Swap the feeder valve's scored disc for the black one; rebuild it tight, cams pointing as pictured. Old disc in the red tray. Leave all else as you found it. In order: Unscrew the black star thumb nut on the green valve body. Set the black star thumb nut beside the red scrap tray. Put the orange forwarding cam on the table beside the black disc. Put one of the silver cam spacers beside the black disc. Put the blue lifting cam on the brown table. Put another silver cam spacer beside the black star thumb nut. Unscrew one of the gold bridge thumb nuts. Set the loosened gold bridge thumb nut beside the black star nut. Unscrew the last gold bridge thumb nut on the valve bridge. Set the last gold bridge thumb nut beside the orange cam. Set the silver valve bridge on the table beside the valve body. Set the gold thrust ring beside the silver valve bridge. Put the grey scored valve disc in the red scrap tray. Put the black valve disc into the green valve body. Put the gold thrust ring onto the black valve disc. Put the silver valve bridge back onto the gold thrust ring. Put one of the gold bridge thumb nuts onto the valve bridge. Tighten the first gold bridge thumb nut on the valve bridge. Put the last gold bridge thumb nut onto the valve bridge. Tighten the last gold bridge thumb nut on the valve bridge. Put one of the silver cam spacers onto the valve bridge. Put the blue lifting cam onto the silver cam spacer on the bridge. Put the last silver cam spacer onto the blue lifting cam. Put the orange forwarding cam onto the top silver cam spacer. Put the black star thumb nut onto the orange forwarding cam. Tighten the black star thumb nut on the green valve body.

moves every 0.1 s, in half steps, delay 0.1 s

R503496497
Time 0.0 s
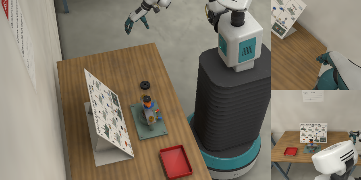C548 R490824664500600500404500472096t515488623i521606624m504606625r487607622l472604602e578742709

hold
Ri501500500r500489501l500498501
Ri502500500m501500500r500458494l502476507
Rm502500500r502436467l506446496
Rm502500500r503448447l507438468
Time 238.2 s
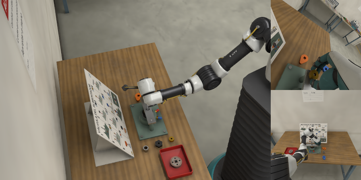C548 R497859568500600500504500600017t512530624i525562626m506562625r490543556l478542551e575815556

hold
hold
Rt511523492
R500492500
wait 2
Rt508515496i498491497m500494498
R500492500500496500500t502504499i499498499m500499499
R500492500500472500500t500498500i500502500m500501500
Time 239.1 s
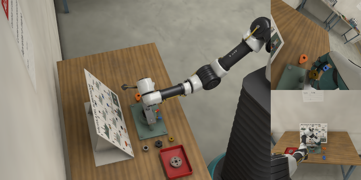C548 R496859568500600500503500600018t512529624i525562626m506562625r490543556l478542551e575815556

R500492500500444500500t500497500i500504500m500503500
R502494500500420502500t501494500i500508500m500506500r500499501l500500501
R504496499500406500500t502492500i500509500m500510500r500498504l500498504
R504498499500408500500t503494500i499506500l500499503
R504496499500422502500t503506500i499494499m500496500r500498509l501497508
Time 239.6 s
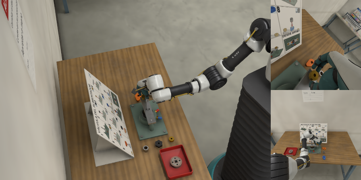C548 R496858568501600500442501581036t513521624i525572626m506572625r490541559l478541554e587826567

R504498499500454502500t502512500i499488500m500489500
R504498497t501512500m500488500l501499505
Rt501506498i499498499m500499499r500500501l500500501
R500498498500504500500t502515495i499496497m500498497r500501498l500501498
R500498498500528500500t503524491i498491496m499494496r500500497l501500497
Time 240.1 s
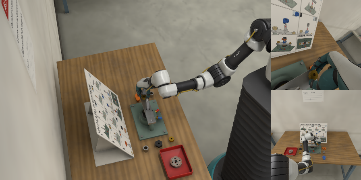C548 R496859568500600500427500568021t515528624i523564625m506564624r490540565l478539559e591828571

R500496500500556500500t503526490i499489496m499492496r500500497
R500496500500584500500t505527490i498488496m499491496r500500497l501501497
R500496502500596500500t507528490i498486496m500488496r500500497l501500497
R502494502502594500500t510528489m500487495r500500497
R504494501502578500500i498489496r500500497l500500498
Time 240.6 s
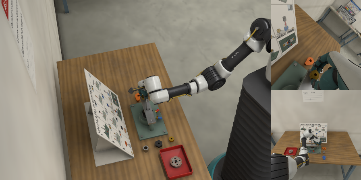C548 R496859567500600499483500598017t508531623i524560624m506565624r490540560l479539555e579819559

R506494501502550500500t513528489m499486494l500500498
hold
R509494503500506500500t515528489r500501498l500501498
hold
R507494503t516528489i497490496
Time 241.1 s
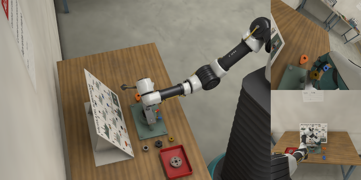C548 R496859567500600500505500600016t508531623i525560624m506565624r490541557l479540552e575815556

Rt508515496i498495498m500493497
Rt499500500i500499500m500500501r500499501l500499501
R507494503500484500500t499498500i500502500m500502500
R506496501500458500500t500496500i500504500m500504500
R506496501500430500500t502492500i500509500m500509500r500500502l500500502
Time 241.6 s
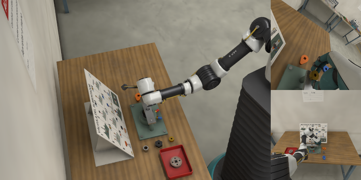C548 R496859568500600500493500600022t508528623i525563624m506566624r491540558l478540552e577817558

R504496499500408500500t505492501i500510501m500506501r500500502l501500503
R502496500502404500500t506494501i499508501r500501504l501499503
R502496498502414500500t505498501i499503501r500500504l501498503
R502496498500438502500t503512500i499489500m501489500r499500506l500500505
R502496498498468502500t501513500m501488500
